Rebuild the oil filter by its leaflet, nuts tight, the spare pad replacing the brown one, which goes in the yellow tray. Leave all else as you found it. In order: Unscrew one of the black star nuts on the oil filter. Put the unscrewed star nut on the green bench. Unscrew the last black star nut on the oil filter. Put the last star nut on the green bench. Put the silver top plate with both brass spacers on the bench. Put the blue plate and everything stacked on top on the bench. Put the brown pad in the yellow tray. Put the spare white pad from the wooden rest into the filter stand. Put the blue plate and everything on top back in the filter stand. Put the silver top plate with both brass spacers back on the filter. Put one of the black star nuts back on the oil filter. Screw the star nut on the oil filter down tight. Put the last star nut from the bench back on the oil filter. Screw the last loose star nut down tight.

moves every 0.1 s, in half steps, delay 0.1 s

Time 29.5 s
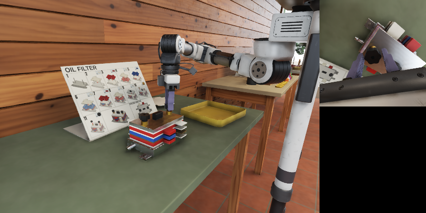C517 R512556436500600500504500400043e557507513

R500500500500616500500e507468498
R500500500500618500500
R500500500500618500500e507464496
R500500500500616500500
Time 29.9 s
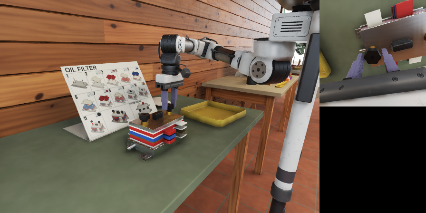C517 R512556436500600500426500433043e559501512

R500500500500616500500e509464496
R500500500500616500500
R500498500500616500500e510460493
R500500500500616500500
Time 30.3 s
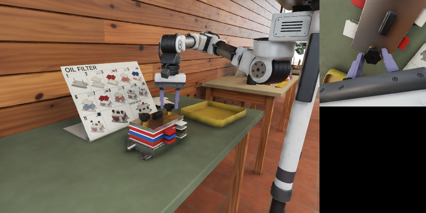C517 R512557436500600500401500513043e560493511

R500500500500618500500e502496501
R500500500499618502500
R500500500499616502500e501502502
R500498500500616500500e499502502
